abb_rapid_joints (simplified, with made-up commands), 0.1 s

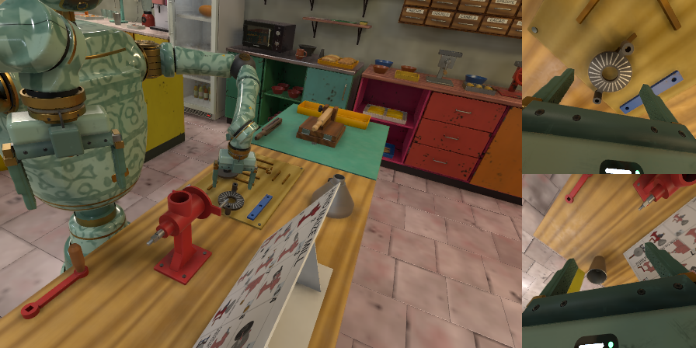R joints 136 58 -114 112 -104 114 -137, 410 -287 340, 0 0 -100, 50 87 0, 110. L joints 96 43 -114 108 113 -85 33, 408 212 75, -12 3 -99, 82 57 -9, 107. Torso joints 373. Base. Camera 799 -523 622, -32 80 -51, 90 43 10
T_ROB_R: MoveAbsJ [136.0,57.6,-113.5,111.8,-104.3,114.1,-137.2], v10, fine, tool0;
T_ROB_R: g_MoveTo 110.0;
T_ROB_L: MoveAbsJ [96.1,43.2,-114.3,107.9,113.4,-84.8,33.0], v10, fine, tool0;
T_ROB_L: g_MoveTo 106.6;
Set_torso [372.9];
Set_base [0.0,0.0,0.0];

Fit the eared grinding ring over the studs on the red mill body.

T_ROB_L: MoveAbsJ [95.3,42.9,-114.5,107.5,112.3,-84.2,33.3], v40, fine, tool0;
Set_base [0.0,0.2,0.0];
